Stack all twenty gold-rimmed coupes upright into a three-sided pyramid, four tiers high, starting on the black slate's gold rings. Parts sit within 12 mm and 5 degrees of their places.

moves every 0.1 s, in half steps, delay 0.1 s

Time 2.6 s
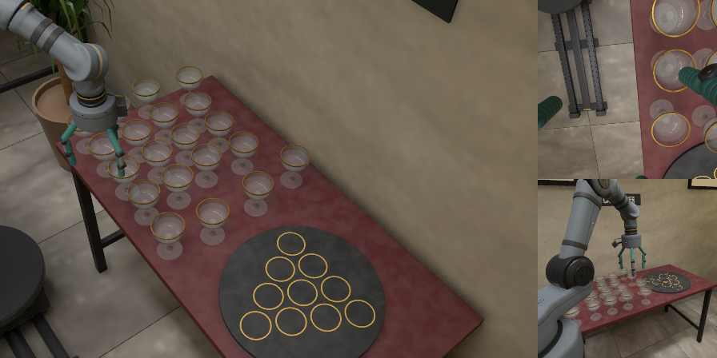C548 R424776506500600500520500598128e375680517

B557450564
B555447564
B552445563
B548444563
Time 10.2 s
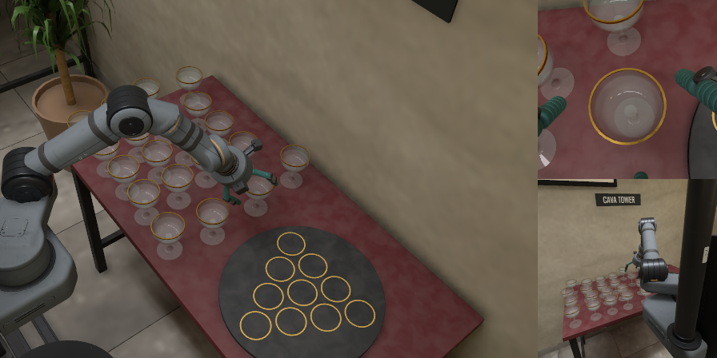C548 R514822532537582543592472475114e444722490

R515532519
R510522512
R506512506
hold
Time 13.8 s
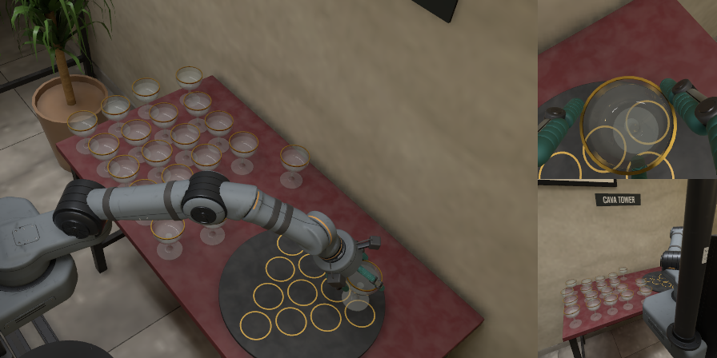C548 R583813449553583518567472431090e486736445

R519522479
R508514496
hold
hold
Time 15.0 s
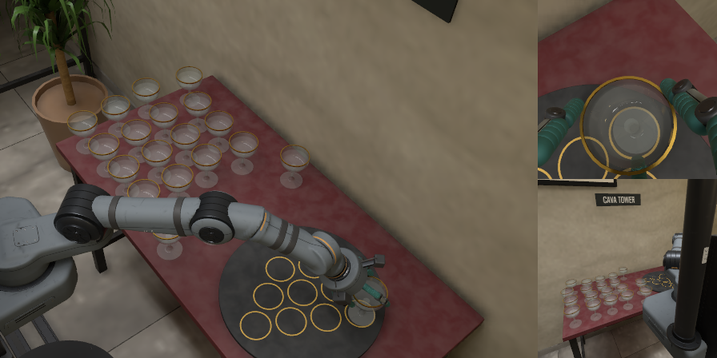C548 R587823446555581518566471431090e490746441

hold
hold
R500502500500500500510
R500502500500500500508
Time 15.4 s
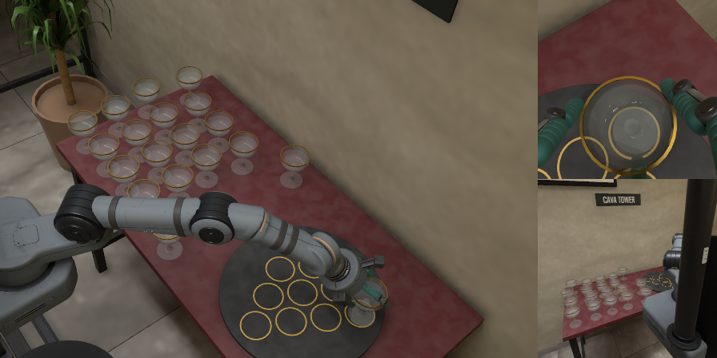C548 R587824446555581518566471431092e490747441

hold
hold
R494490498
R482472493
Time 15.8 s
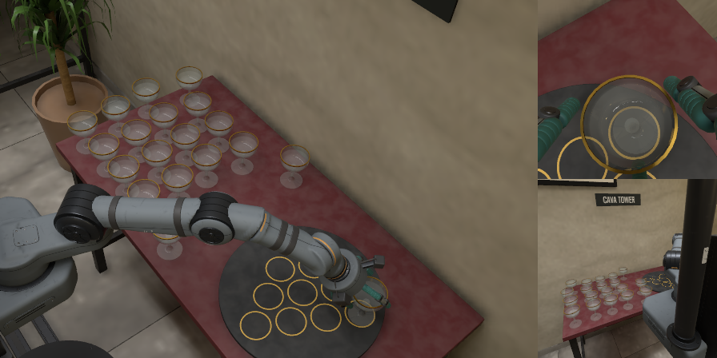C548 R587824446555581518566471431099e490747441

R466452499
R450440512
R443446538500498502500
R444464568500494502500
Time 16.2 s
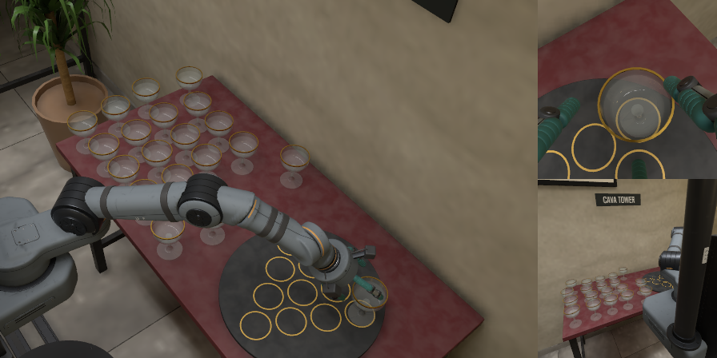C548 R577812449556581519566470431099e482732446

R451484592500490502500
R458498600500488502500
R460504604500488502500
R464506603500488502500e478494557
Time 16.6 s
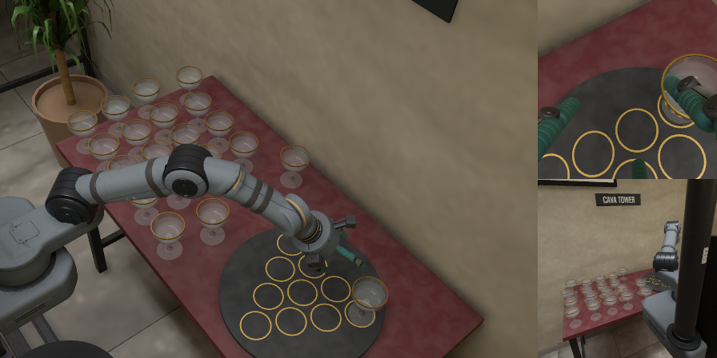C548 R568810470554581523571471436099e475726458

R464508603500486502500e480500555
R464508601500488502500e478500555
R464506601500488502500
R464506601498488500500
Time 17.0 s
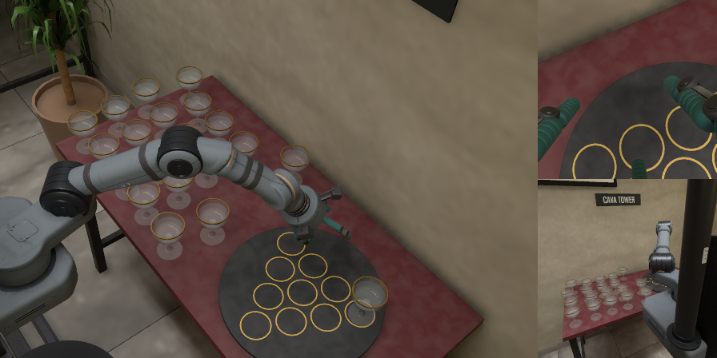C548 R560812492551581528577471443099e470726470

R466506603500488500500
R464506603500488500500
R464506601500488500500
R464506603500486500500
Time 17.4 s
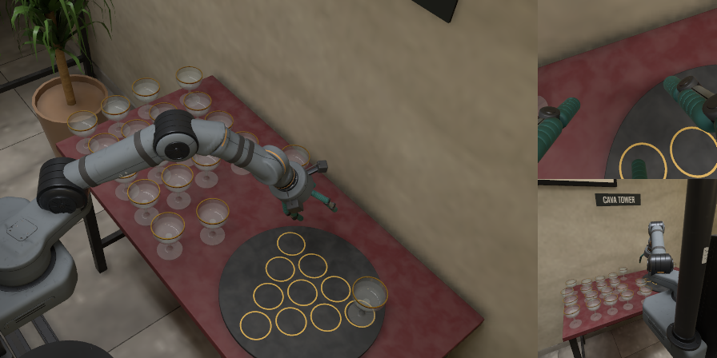C548 R553813514548581532582471450099e466726481

R466506603500486500500
R466506601500488502500
R464506601500488502500
R466506601500488500500
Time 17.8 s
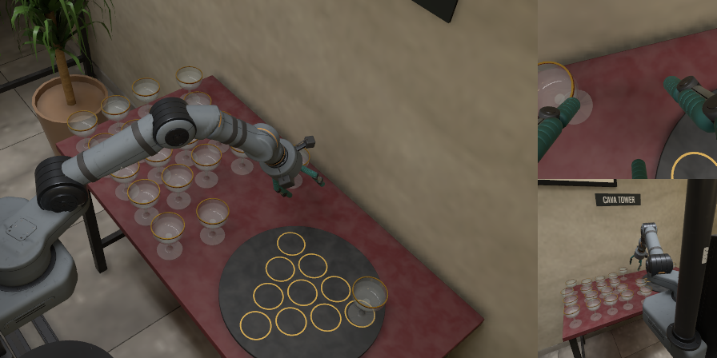C548 R546814536544582536586472458099e464728492

R468506597502492498500
R469504585502496500500
R477502569500498500500
R484502549
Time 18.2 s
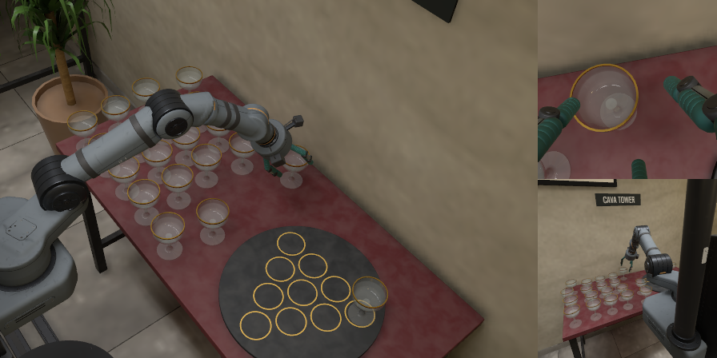C548 R540815555543582538588472462099e461731502

R491502530
R496500512
hold
hold
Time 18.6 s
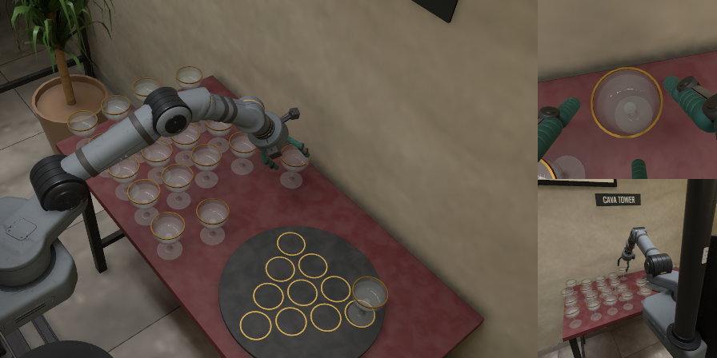C548 R539816559543582538588472462099e460732504

R500500500
R506512506500500500504
R517530515
R523544519
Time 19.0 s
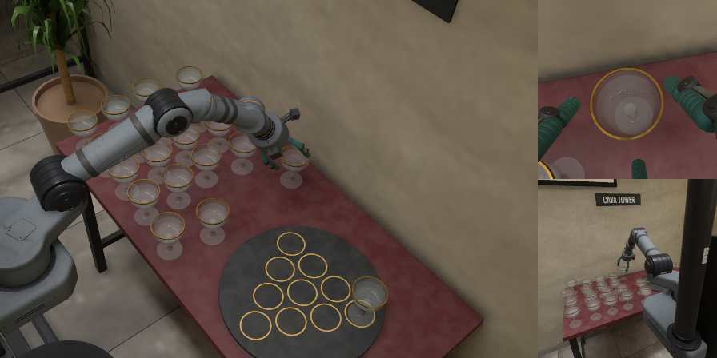C548 R540819560543582538588472462103e461736505

R523542519
R517532515
R512522512
R508514508502500498500
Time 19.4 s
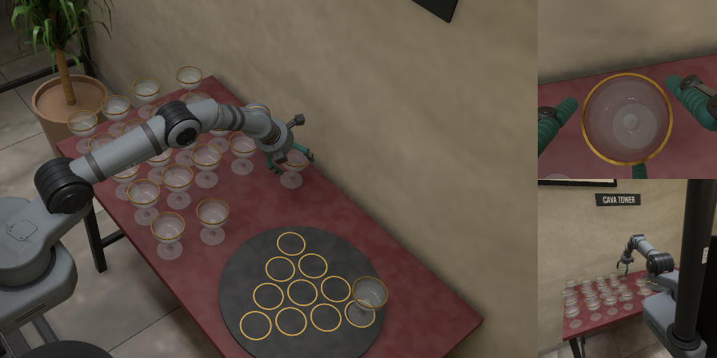C548 R544826563542582538588472462103e465744506

hold
hold
hold
hold
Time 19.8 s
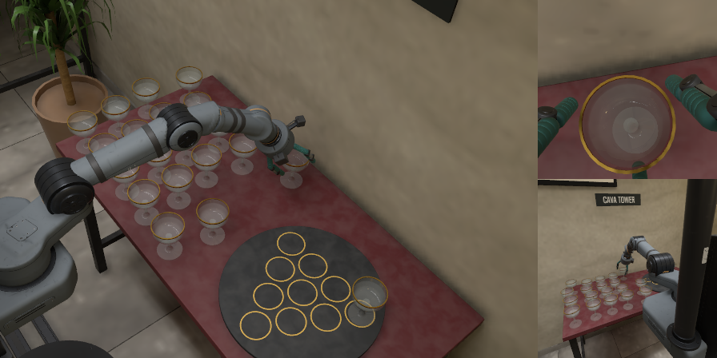C548 R544827564543582538588471462103e465746507

R502502500500500500474
hold
R500500500
hold
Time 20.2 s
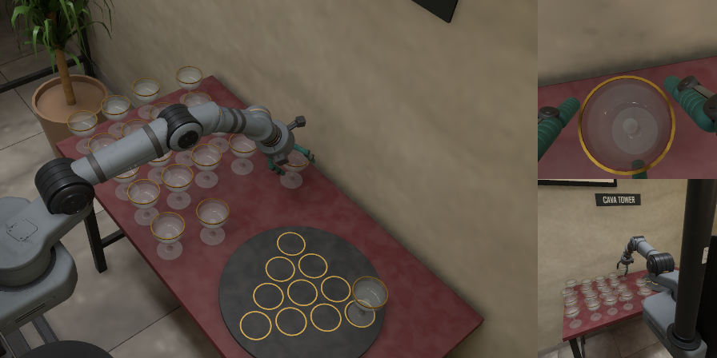C548 R544827564543582538588471462092e466746507

hold
hold
hold
hold
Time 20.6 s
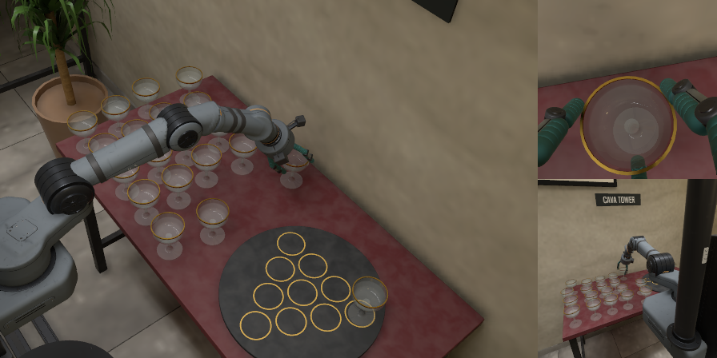C548 R544827564543582538588471462090e465746507

R500498498
R500478498
R502454494
R509440472
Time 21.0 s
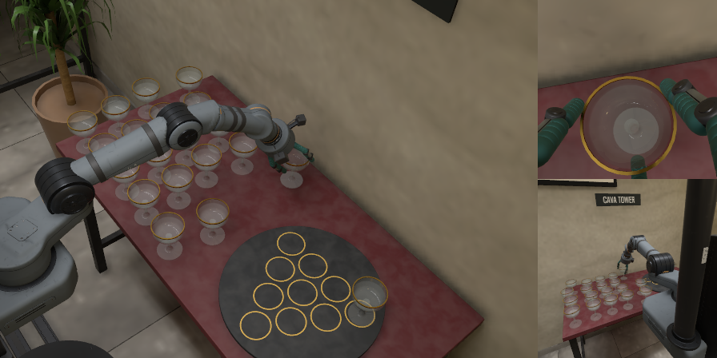C548 R545822563543582538588471462090e465743506

R518442441500498500500
R527458417
R530478401500496502500
R530492395500496502500
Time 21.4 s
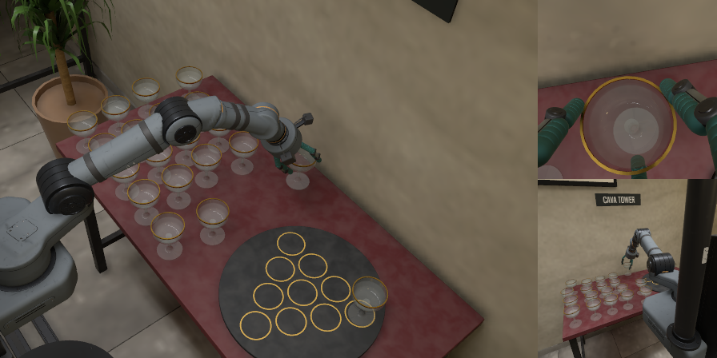C548 R548814550543582539588471463090e466735499

R530496395500496500500
R530500395500496500500
R530500395500496502500
R530500395500496502500
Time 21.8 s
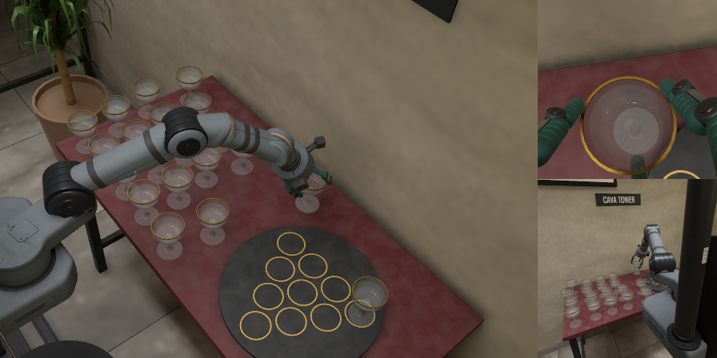C548 R554813527541582540590471466090e471730485

R530500395500494500500
R528500397
R530498397500496500500
R530498397500496500500
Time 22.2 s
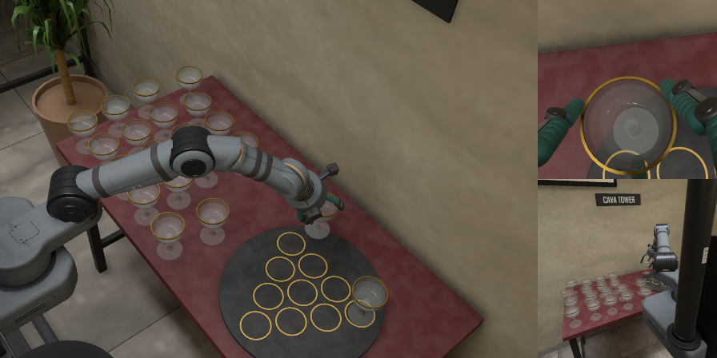C548 R561813502540582542591471469090e478730467

R530500395500496500500
R528502395500496500500
R530502399500496500500
R527508409
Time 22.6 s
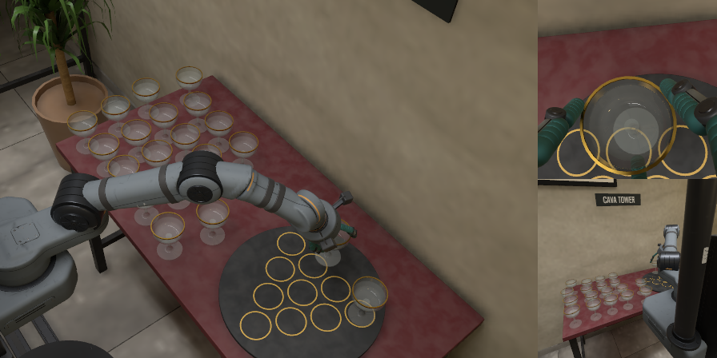C548 R567813482538582543592471472090e482732456

R523514423
R514518449
R507520474e509528486
R502516492e504518498
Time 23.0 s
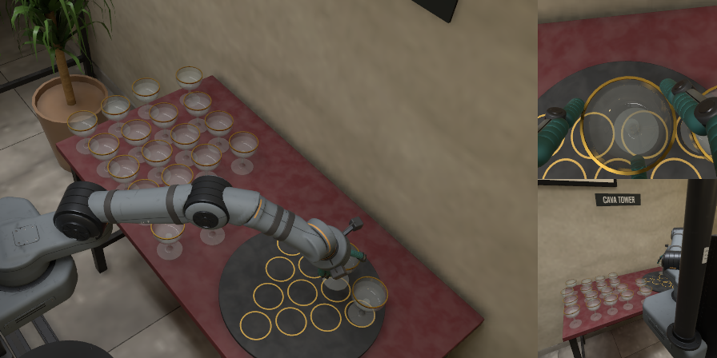C548 R571816468538582544592472473090e487737444

hold
hold
R500498500
R500500500
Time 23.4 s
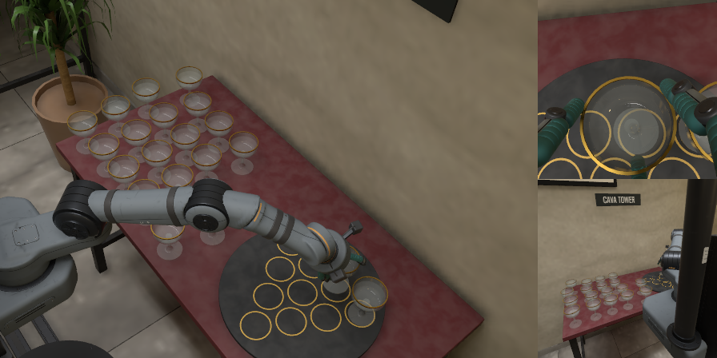C548 R571818467538582543592471473090e487740444

R506510496
R510518490502498498500
R508522488
R506520490502500498500
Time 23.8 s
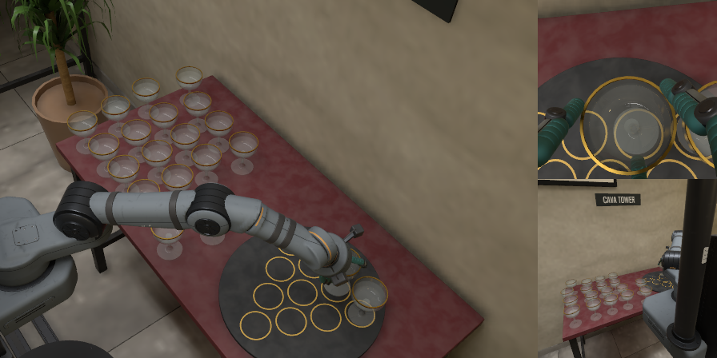C548 R572821465538581544592471473090e489743442

R502514498
R500508500
hold
hold
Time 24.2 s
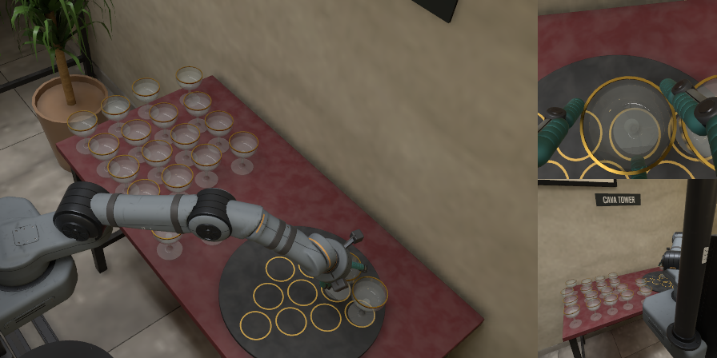C548 R573823465539581544592470473090e489744441

R500502500500500500510
R500502500500500500508
hold
hold
R496490494
